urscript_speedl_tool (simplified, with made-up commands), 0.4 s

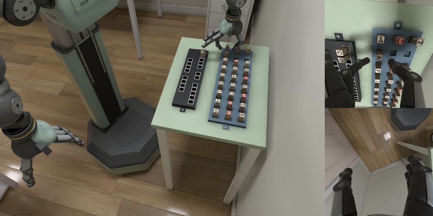R -326 570 265, 0 100 0, 60 0 80, 126, tips 0 -75 145, 23 74 147, 0 74 147, -23 74 147. L 241 739 860, 0 100 0, 96 0 -27, 43, tips 0 31 145, 23 -103 129, 0 -29 146, -23 -103 129. Base. Camera 803, -6 81 59, 100 7 0

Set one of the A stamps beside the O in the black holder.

right: speedl(in_tool([0.000, 0.000, 0.000, 0.00, 0.00, 0.00]), a=5)
right: rq_move(0)
right: set_thumb([0.000, 0.000, 0.000])
right: set_index([0.000, 0.000, 0.000])
right: set_middle([0.000, 0.000, 0.000])
right: set_ring([0.000, 0.000, 0.000])
left: speedl(in_tool([-0.001, 0.001, 0.047, 0.00, 0.00, 0.00]), a=5)
left: rq_move(211)
left: set_thumb([0.000, -0.030, 0.000])
left: set_index([0.000, 0.000, 0.000])
left: set_middle([0.000, 0.027, 0.000])
left: set_ring([0.000, 0.000, 0.000])
set_base([0.000, 0.000, 0.000])
